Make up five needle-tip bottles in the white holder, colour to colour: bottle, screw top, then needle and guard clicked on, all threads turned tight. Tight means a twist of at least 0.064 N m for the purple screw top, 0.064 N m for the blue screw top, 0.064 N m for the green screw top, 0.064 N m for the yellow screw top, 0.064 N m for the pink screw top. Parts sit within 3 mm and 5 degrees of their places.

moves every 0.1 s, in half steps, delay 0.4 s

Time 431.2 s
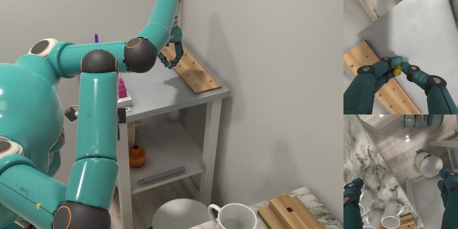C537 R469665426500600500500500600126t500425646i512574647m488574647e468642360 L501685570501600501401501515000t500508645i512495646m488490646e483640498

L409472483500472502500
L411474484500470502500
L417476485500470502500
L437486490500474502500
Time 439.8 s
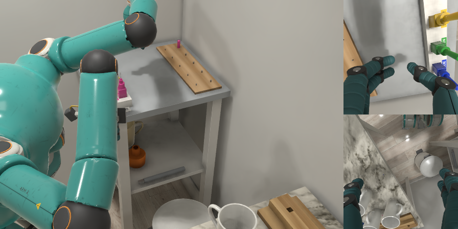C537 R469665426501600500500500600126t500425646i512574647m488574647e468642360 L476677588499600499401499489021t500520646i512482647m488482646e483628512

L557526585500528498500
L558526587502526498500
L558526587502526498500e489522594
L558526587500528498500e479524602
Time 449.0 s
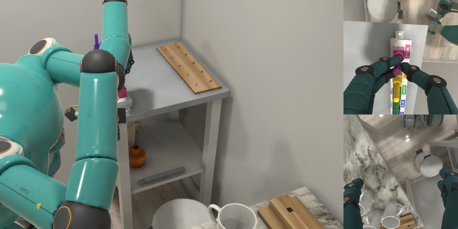C537 R469665426501600500500500600126t500425646i512574647m488574647e468642360 L463680544500600500408500460000t500507645i512493646m488490646e464642472

L500506500
L500506500
L500504500
hold
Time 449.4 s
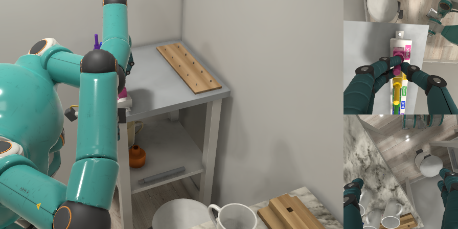C537 R469665426501600500500500600126t500425646i512574647m488574647e468642360 L463682544500600500408500460000t500507645i512493646m488490646e464642472

L500500500i500503499m500504499
hold
hold
hold
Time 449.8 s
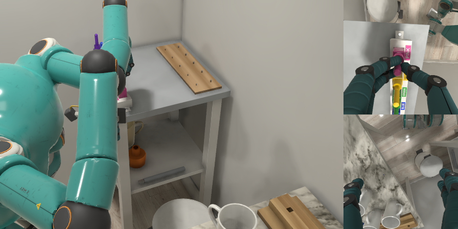C537 R469665426501600500500500600126t500425646i512574647m488574647e468642360 L463683544500600500408500460000t500507645i512493646m488491646e464643472

hold
hold
Lt500498499i500501500m500503499
Lt500501500i500500501m500501500
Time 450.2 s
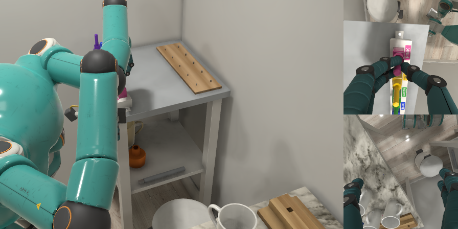C537 R469665426501600500500500600126t500425646i512574647m488574647e468642360 L463683544500600500408500460000t500507645i512494646m488490646e464643472

Lt500502500i500498500m500498500
L500500500t500503500i500497500m500497500
Lt500503500i500495500m500495500
Lt500506500i500493500m500494500
Li500492500m500494500
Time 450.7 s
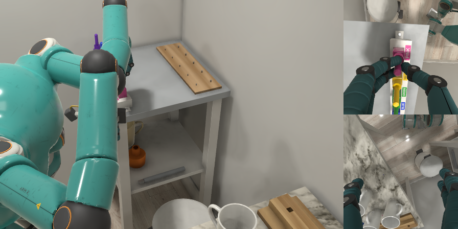C537 R469665426501600500500500600126t500425646i512574647m488574647e468642360 L463683544500600500408500460001t500509645i512493647m488490647e464643472

Li500493500m500495500
Lt500502500i500494501m500496500
hold
Li500497501
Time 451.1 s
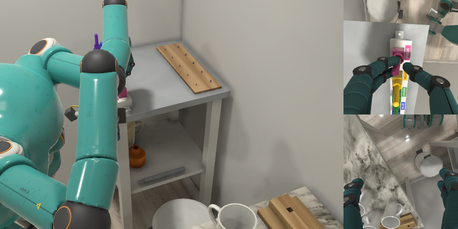C537 R469665426501600500500500600126t500425646i512574647m488574647e468642360 L463682544500600500408500460009t500513645i512489646m488485646e464643472

Li500500501m500501500
Li500502500m500503500
Li500503500m500504500
L500494500
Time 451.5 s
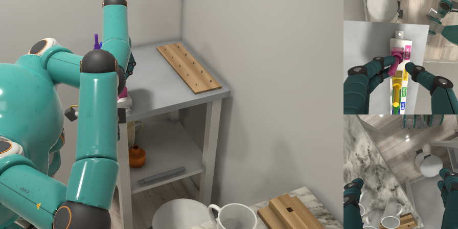C537 R469665426501600500500500600126t500425646i512574647m488574647e468642360 L463682544500600500408500460017t500516645i512483647m488481646e464643472

L500484500
L500476500
L502470500m500501500
L506470501
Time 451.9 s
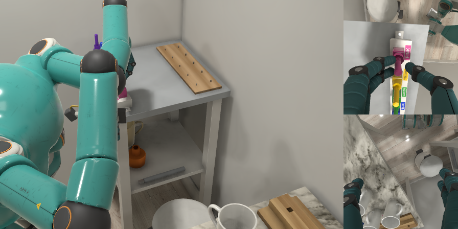C537 R469665426501600500500500600126t500425646i512574647m488574647e468642360 L463682544500600500408500460015t500516645i512484647m488483646e464643472

L509476504
L515486506
L521494507
L519502508
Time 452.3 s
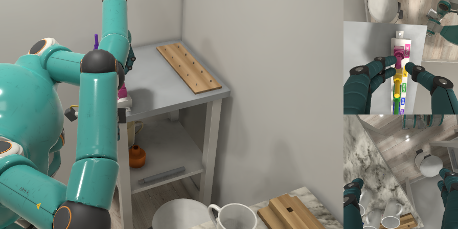C537 R469665426501600500500500600126t500425646i512574647m488574647e468642360 L463676544500600500408500460014t500516645i512485647m488485646e464639472

L509508504
L502508500
L498508500
L498510500
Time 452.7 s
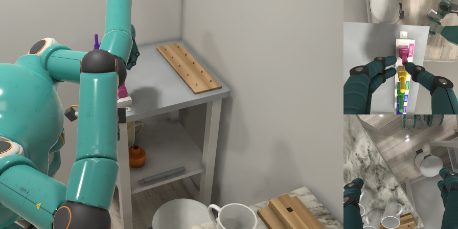C537 R469665426501600500500500600126t500425646i512574647m488574647e468642360 L467674545500600500408500460014t500516645i512485647m488485646e465638474

L498512500
L498514500
L500514500t500503502
L500514500
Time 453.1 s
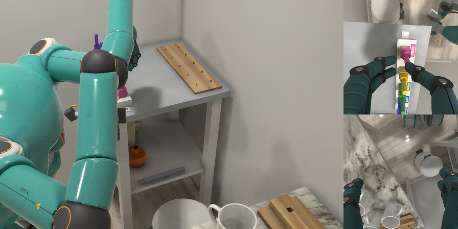C537 R469664426501600500500500600126t500425646i512574647m488574647e468642360 L467675545500600500408500460013t500515645i512485647m488485646e466639474

Lt500504503
Lt500505503
Lt500506503
Lt500507503
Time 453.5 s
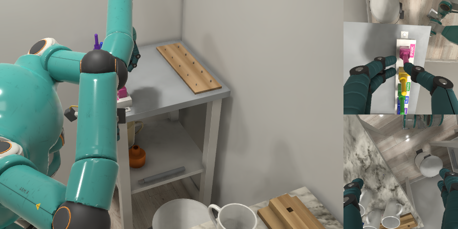C537 R469665426501600500500500600126t500425646i512574647m488574647e468642360 L467676545499600500408499460011t500513644i512485647m488485646e466640474

L502512502t500512503i500496500m500496500
L502500502t500522503i500487500m500487500
L500484500t500530502i500482500m500482500
L500454498t500526500
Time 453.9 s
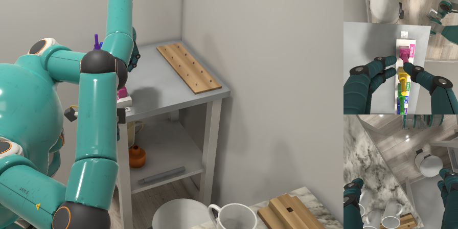C537 R469665426501600500500500600126t500425646i512574647m488574647e468642360 L466676545499600500408499460011t500513644i512485647m488485646e466640474

L501424494t500506499
L506416481t500495499
L513426470m500499500
L515448471t500495499e478482489
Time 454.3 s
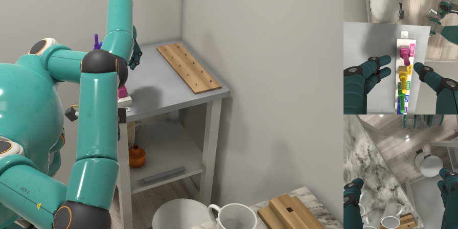C537 R469665426500600500500500600126t500425646i512574647m488574647e468642360 L467673545499600500408499460046t500536647i512473647m488473647e466639474

L511472478e484490490
L505488487e493498494
Le498502498
hold
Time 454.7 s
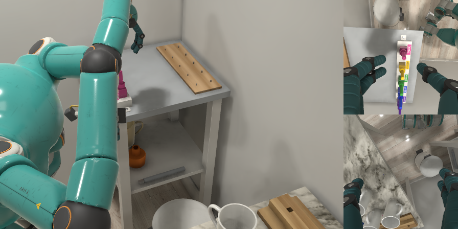C537 R469664426501600500500500600126t500425646i512574647m488574647e468642360 L469656541500600500408500460052t500536646i512467647m488467647e462632474

hold
hold
hold
hold
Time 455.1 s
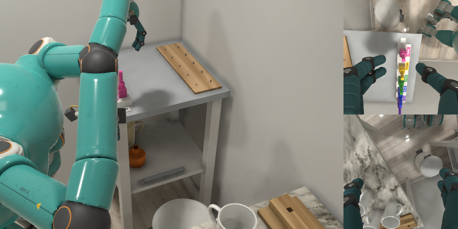C537 R469665426500600500500500600126t500425646i512574647m488574647e468642360 L470654538500600500408500460051t500535645i512467647m488467647e460631473

hold
hold
hold
hold
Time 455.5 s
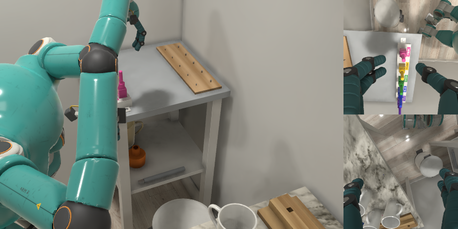C537 R469664426501600500500500600126t500425646i512574647m488574647e468642360 L470654538500600500408500460051t500535645i512467647m488467647e460631473

hold
hold
hold
hold
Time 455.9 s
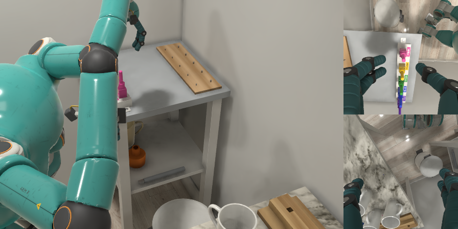C537 R469665426501600500500500600126t500425646i512574647m488574647e468642360 L470654538500600500408500460051t500535645i512467647m488467647e460631473

done
